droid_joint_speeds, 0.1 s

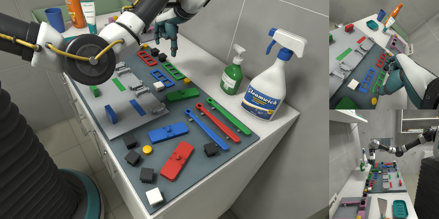R joints 41 38 74 68 -103 -61, 517 -409 144, 0 0 -100, 45 89 0, 52, tips 15 0 124, 15 92 125, 6 44 74, -10 40 67, -21 39 60. Torso joints 449. Base. Camera -46 -690 485, 63 30 -71, 47 -88 4

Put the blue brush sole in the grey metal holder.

[-0.05, -0.08, -0.12, -0.07, 0.07, -0.17, 0.61, 0.000, 0.042, -0.065, 0.013, -0.059, -0.067, 0.000, 0.000, 0.000, 0.000, 0.000, 0.000, 0.000, 0.000, 0.000, 0.000, 0.000, 0.000, 0.00]
